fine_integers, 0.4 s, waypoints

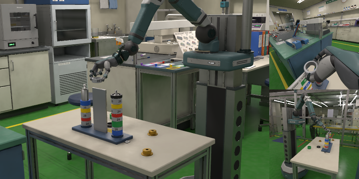R 659 -204 267, 66 29 -70, 42 -91 1, 29, tips 15 15 124, 16 74 126, 7 45 64. Base. Camera 1730 1159 593, -68 -70 -22, -72 70 -1
65900,-20411,26656,-26950,-5969,-11434,2884,1473,1549,12430,1555,7404,12570,657,4463,6374,0,0,0

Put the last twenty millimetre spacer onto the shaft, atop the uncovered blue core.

68469,-26752,26436,-27392,-4941,-11297,1335,1537,2580,12319,1646,6420,12425,658,4465,6364,-1,0,3
